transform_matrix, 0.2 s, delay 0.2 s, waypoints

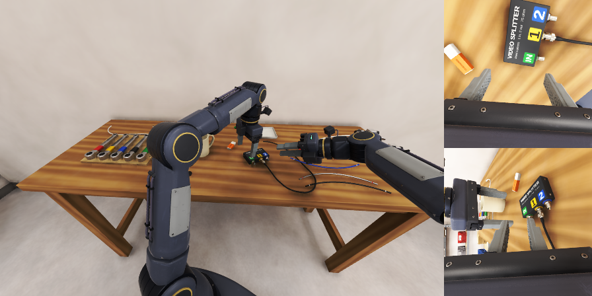R 543 61 103, 7 90 -44, 33 -43 -84, 28. L 528 196 73, 0 0 -100, -57 -82 0, 84. Base. Camera 49 43 448, 69 39 -61, 49 -87 0
right matrix: 0.943 0.325 0.065 0.543 0.087 -0.432 0.898 0.061 0.320 -0.841 -0.435 0.103; gripper: 0.028
left matrix: 0.822 -0.570 -0.003 0.528 -0.570 -0.822 -0.003 0.196 -0.001 0.005 -1.000 0.073; gripper: 0.084
base: 0.000 0.000 0.000

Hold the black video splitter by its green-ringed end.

right matrix: 0.929 0.367 0.050 0.544 0.067 -0.298 0.952 0.070 0.364 -0.881 -0.302 0.096
left matrix: 0.780 -0.626 0.003 0.530 -0.626 -0.780 0.001 0.195 0.002 -0.003 -1.000 0.058
